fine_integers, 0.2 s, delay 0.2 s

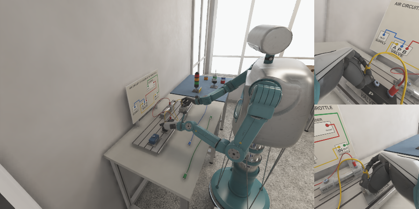R 569 -103 932, 69 50 -53, 64 -76 11, 2, tips 19 34 106, 21 57 108, 6 45 63. L 580 189 932, 70 -56 -44, -64 -76 -6, 2, tips 19 -34 107, 19 -57 107, 7 -45 63. Base. Camera 140 937 1589, 48 -73 -49, -86 -50 -9
56924,-10335,93243,-23711,-9479,-13800,242,1902,3367,10634,2054,5702,10754,643,4516,6268,57959,18940,93181,22634,-8730,14433,246,1938,-3369,10656,1856,-5730,10748,664,-4499,6261,0,0,0

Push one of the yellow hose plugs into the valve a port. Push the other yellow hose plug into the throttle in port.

56995,-10492,91658,-24013,-10219,-14469,0,1948,4970,9732,2108,4355,9963,644,4452,6333,57919,19030,91505,22820,-9297,14742,0,1918,-4955,9857,2144,-4333,9850,664,-4502,6252,22,-4,-1
